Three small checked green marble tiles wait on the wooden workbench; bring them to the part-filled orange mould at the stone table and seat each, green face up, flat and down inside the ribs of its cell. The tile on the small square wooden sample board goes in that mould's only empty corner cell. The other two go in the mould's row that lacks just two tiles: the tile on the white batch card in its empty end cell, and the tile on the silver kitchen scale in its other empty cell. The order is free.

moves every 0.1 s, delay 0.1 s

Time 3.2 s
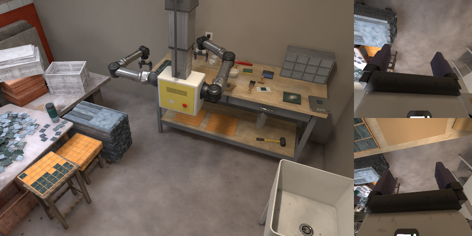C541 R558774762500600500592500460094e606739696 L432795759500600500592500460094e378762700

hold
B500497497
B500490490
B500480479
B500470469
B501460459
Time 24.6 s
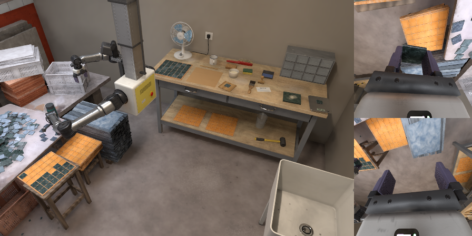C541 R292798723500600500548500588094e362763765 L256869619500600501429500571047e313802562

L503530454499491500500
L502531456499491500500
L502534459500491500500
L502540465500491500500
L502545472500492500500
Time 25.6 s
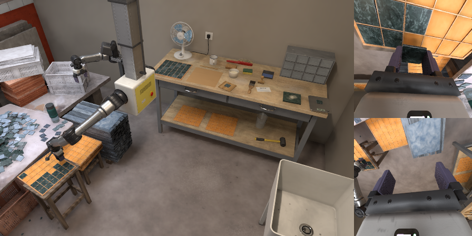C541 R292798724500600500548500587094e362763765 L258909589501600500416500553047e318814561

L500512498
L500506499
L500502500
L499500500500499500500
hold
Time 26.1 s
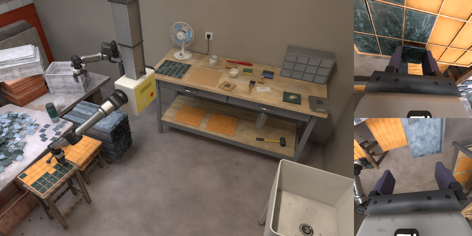C541 R292798724500600500548500588094e362763765 L258915588500600500416500554047e317818564

L500499500
hold
hold
hold
L500503501
L501507501
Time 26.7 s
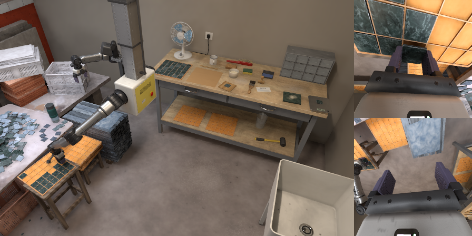C541 R292798724500600500548500588094e362763765 L258915588500600500415500553047e317818564

L501508501
L501506501
L500503500
L500502499
hold
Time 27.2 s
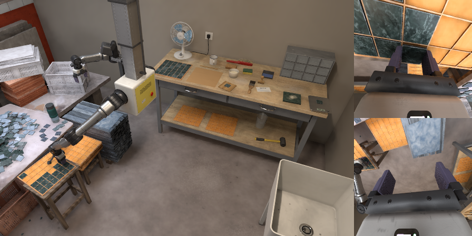C541 R292798724500600500548500588094e362763765 L258917588500600500415500553047e317820565

L500501500
hold
hold
L500500500500501500510
L500500500500501500507
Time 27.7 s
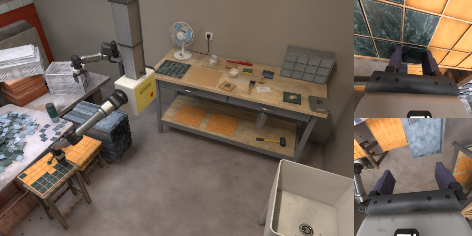C541 R292798724500600500548500588094e362763765 L258918588500600500415500553047e317820566

hold
hold
hold
hold
L500497500
L500485500
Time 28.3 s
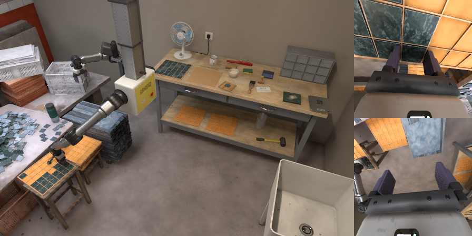C541 R292798724500600500548500588094e362763765 L258918588500600500416500554054e317820566

L500471500500500500540
L500457499
L500448501
L502444504500502500500
L505443509500505500500
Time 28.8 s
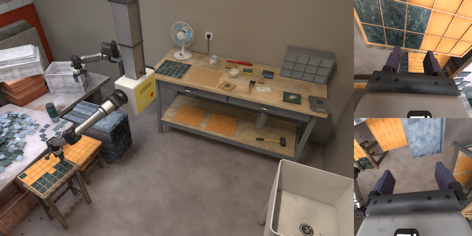C541 R292798723500600500548500588094e362763765 L259898589500600500416500554063e320806555

L508445514500508500500
L510447518500510500500
L512449522500511499500
L513449524500511499500
L514450525500511499500
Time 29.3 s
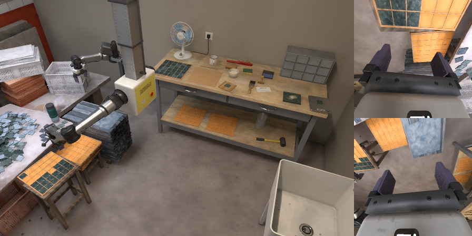C541 R292798723500600500548500588094e362763765 L264870597500600500426500567094e324795548

L514451526501511499500e501486497
L514451526501510500500e499486499
L514450525500511500500e497491502
L514450525500511499500e495495504
L514450526500511499500e492494506
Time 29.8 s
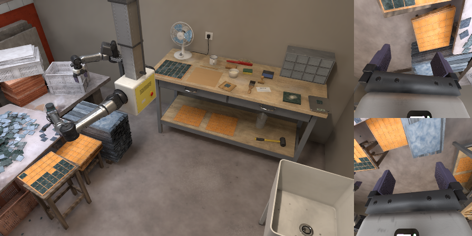C541 R292798723500600500548500588094e362763765 L271846609499600500438500579094e324790548

L514450526500511500500
L514450526500511500500
L514451525500511499500
L513452525500510499500
L510460520500508499500
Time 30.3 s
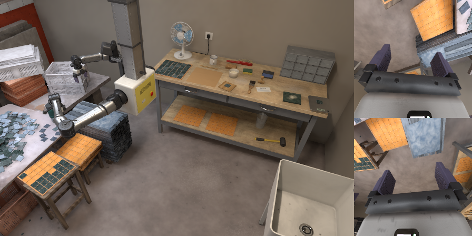C541 R292798723500600500548500588094e362763765 L278819622499600500455500589094e319787552

L508471514500506500500
L505485507500504500500
L502496503
hold
hold
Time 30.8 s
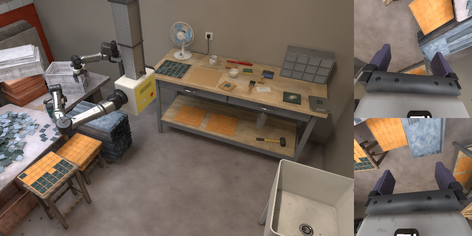C541 R292798723500600500548500588094e362763765 L282806628499600500464500593094e314786558

hold
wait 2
B497500497
B493499493
B488499489
B485499485
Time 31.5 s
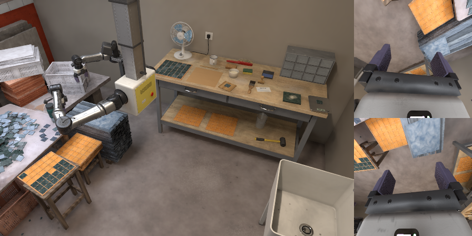C541 R295798725500600500550500587094e364763765 L283806629499600500465500594094e314786558

B481498482
B477497478
B473496475
B469495471
B465494468
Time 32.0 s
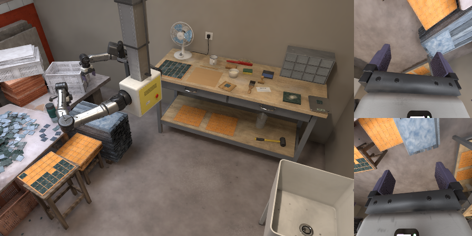C541 R311798730500600500556500583094e381763765 L291806636499600500473500596094e317786562

B462492464
B458490461
B454489459
B451486457
B448483454
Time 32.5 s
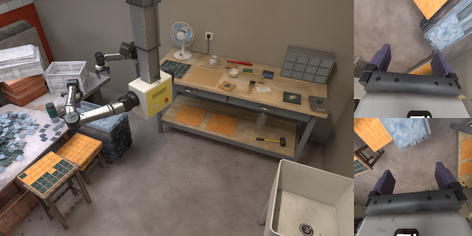C541 R342798738500600500567500574094e416763762 L310806647499600500486500599094e325786570

B445481451
B443477449
B441474447
B439471446
B438467444
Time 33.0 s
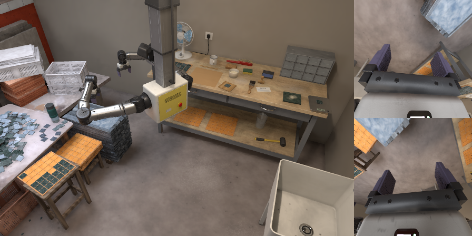C541 R396798745500600500581500559094e477763752 L346806663499600500507500600094e345786585

B437463443
B437459442
B438456442
B440453441
B442450441
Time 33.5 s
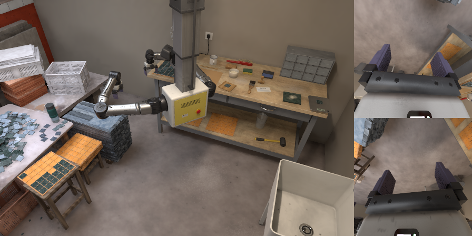C541 R451798746500600500591500542094e526763740 L387806675499600500526500597094e368786598

B443448440
B446446441
B449444441
B453443442
B457442443
